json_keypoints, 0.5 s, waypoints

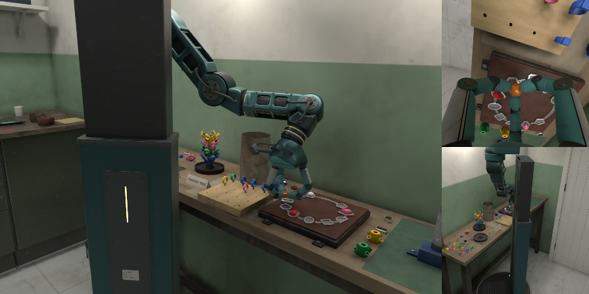R -121 -408 901, 0 0 -100, 62 -78 0, 17, tips 0 -17 136, 15 9 136, -15 8 136. Base. Camera -918 -278 1254, 96 5 -27, 6 -100 3
{"arm": {"points": [-121.8, -407.8, 1020.7, -133.0, -393.6, 900.7, -109.8, -422.7, 900.8], "thumb": [0.0, -16.6, 136.0], "index": [14.9, 8.6, 136.1], "middle": [-14.7, 8.5, 135.8]}, "base": [0.0, 0.0, 0.000]}

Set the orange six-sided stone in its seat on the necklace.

{"arm": {"points": [-130.3, -413.9, 1014.3, -136.2, -404.1, 894.3, -124.0, -423.4, 894.3], "thumb": [0.0, -15.7, 135.5], "index": [12.0, 5.6, 134.1], "middle": [-12.1, 6.7, 134.6]}, "base": [-0.6, 0.0, 0.000]}
